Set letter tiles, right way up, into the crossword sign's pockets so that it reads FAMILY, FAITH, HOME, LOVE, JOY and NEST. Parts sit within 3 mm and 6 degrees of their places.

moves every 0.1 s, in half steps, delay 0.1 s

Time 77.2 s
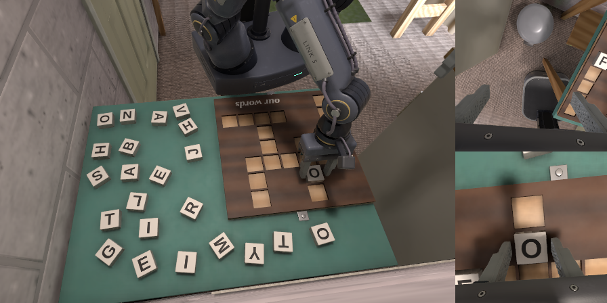C562 R557645313503598479401500488053e512541370 L627596354500600500408500462110e613533431

R465468477504516499500
R436476454506532501500
R411482436508546501500
R395490423510554500500
R392496423510554497500
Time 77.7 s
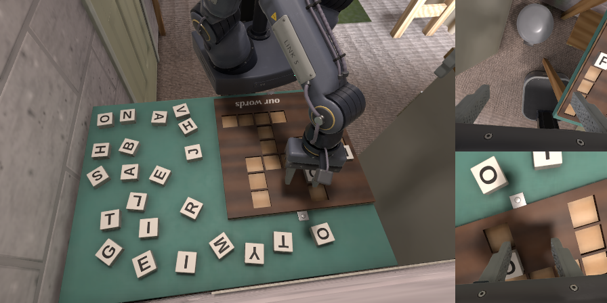C562 R540639300498599485402501519053e505542367 L627596354500600500408500462110e613533431

R389500418510556497500
R391500421510556497500
R395502423509556495500
R391504421508556494500
R403512430506550492500
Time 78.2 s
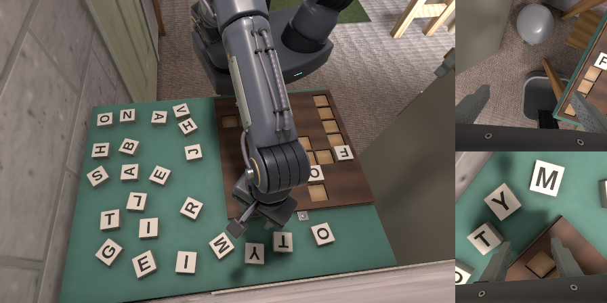C562 R511640279498600496424501564053e499553353 L627596354500600500408500462110e613533431

R414520439505544493500
R444530461503528497500
R469532479502516499500
R488522492
hold
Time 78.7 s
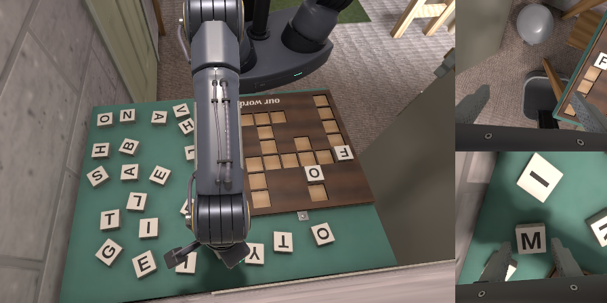C562 R497647269500600500441500581053e494565344 L627596353500600500408500462110e613533431

hold
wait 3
R503496503
hold
hold
hold
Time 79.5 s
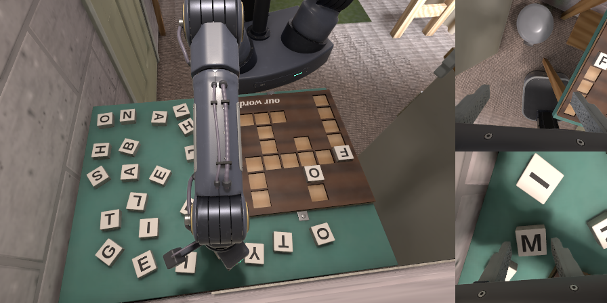C562 R498647269500600500441501581053e494565345 L627596354500600500408500462110e613533431

R500508503
R500516503500502500500
R500520503
R500518503500500500482
R500514503
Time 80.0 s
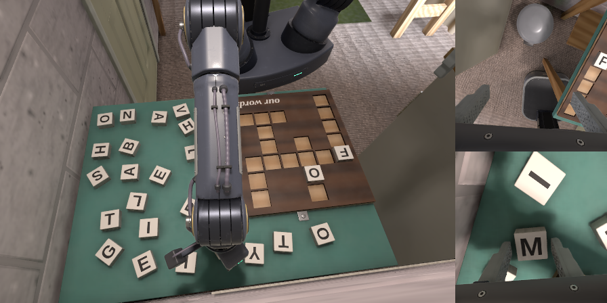C562 R498651269500600500442500581053e494566344 L627596353500600500408500462110e613533431

R500508503
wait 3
R500500503500500500492
hold
hold
R500480503
R502460506501500502500
R511442514501494502500
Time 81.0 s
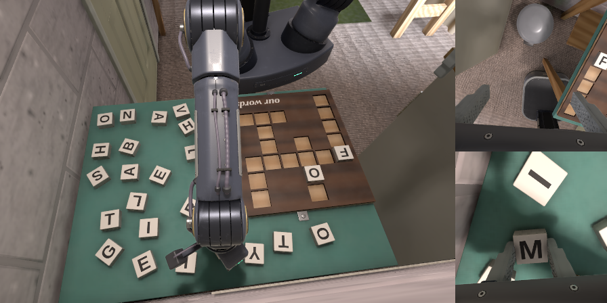C562 R498649269500600500442500581041e494565344 L627596353500600500408500462110e613533431

R526444528500486500500
R550452552500474500500
R573464572500462500500
R586480585500454500500
R585492588500454500500
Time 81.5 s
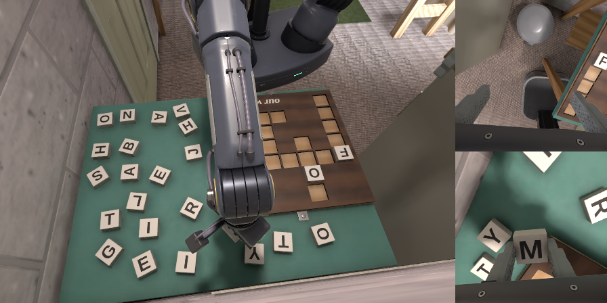C562 R510638281500600500425500566041e497551355 L627596354500600500408500462110e613533431

R587498589500454500500
R589498590500452500500
R588498588502452499500
R589498590503452500500
R587500589501454502500
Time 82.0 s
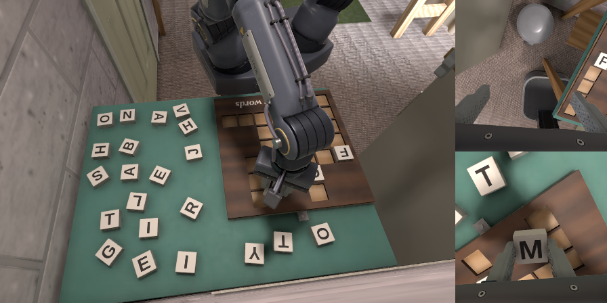C562 R533638303500600500404500529041e502542366 L627596354500600500408500462110e613533431

R585502588500454500500
R579508580502458499500
R566516567502464499500
R544524547500476500500
R526528528500486500500
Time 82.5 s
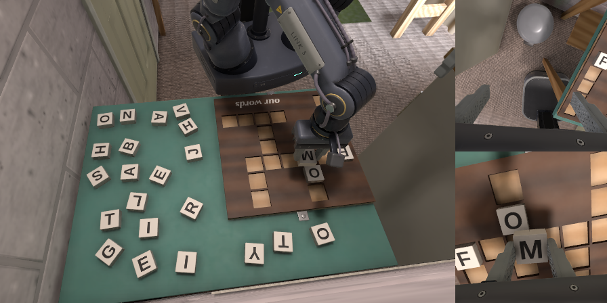C562 R553640323499600500400500492041e508540370 L627596354500600500408500462110e613533431

R507526512
R501524504
R498514501499500498500
hold
hold
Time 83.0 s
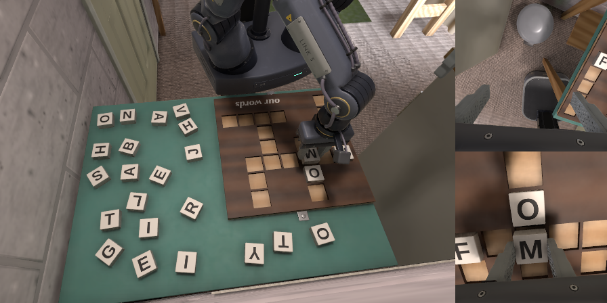C562 R556646325500600500401500489041e510541369 L627596354500600500408500462110e613533431

hold
hold
R497500500
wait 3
R498502501
R498506501
